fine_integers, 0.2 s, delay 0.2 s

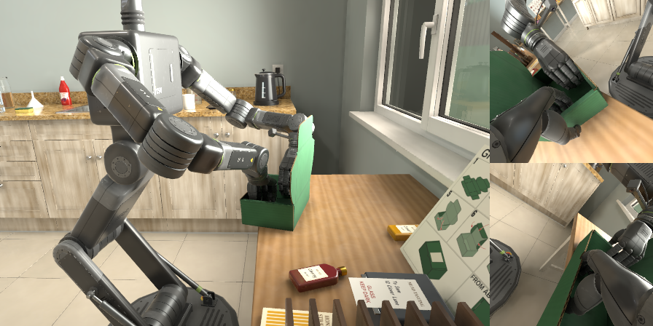R 346 -8 777, 0 1 -100, 8 100 1, 63, tips 16 8 124, 20 87 125, 4 85 125, -12 86 122, -27 89 109. L 426 117 796, 0 0 -100, 22 98 0, 36, tips 15 -27 124, 21 -79 126, 4 -78 126, -13 -75 121, -28 -68 109. Base. Camera 525 -955 1216, -21 93 -29, 98 21 -3
34649,-838,77669,-1194,-31357,-108,6299,1620,785,12396,1971,8653,12537,428,8514,12460,-1217,8604,12170,-2745,8866,10887,42642,11736,79592,3501,31220,-53,3640,1532,-2705,12448,2099,-7897,12557,388,-7793,12571,-1275,-7476,12150,-2794,-6775,10946,0,0,0

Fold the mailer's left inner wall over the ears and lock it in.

34335,-1171,76708,-1071,-31334,162,6128,1472,894,12408,2094,8462,12532,427,8564,12513,-1214,8597,12169,-2740,8941,10882,42702,12226,79213,3478,31223,-26,3080,1536,-3222,12448,2104,-7754,12585,390,-7613,12560,-1271,-7437,12141,-2709,-6566,10953,-9,1,-1
